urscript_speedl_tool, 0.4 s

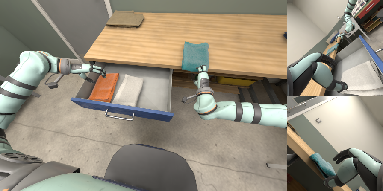R 258 402 338, 15 60 79, 11 -80 59, 55, tips 12 6 104, 18 73 105, 3 73 105. L -241 359 301, 33 94 9, -91 34 -25, 53, tips 13 -6 105, 18 -72 105, 4 -72 105. Base. Head 12 46. Camera 1231, -5 87 49, 100 5 0

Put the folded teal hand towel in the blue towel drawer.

speedl(in_tool([0.001, -0.016, 0.026, -0.15, -0.01, -0.01]), a=5) # right
rq_move(75) # right
set_thumb([0.002, -0.004, 0.000]) # right
set_index([0.000, 0.004, 0.000]) # right
set_middle([0.000, 0.000, 0.000]) # right
speedl(in_tool([0.000, 0.000, 0.000, 0.00, 0.00, 0.00]), a=5) # left
rq_move(86) # left
set_thumb([0.000, 0.000, 0.000]) # left
set_index([0.000, 0.000, 0.000]) # left
set_middle([0.000, 0.000, 0.000]) # left
set_base([0.000, 0.000, 0.000])
set_head([0.00, 0.00])
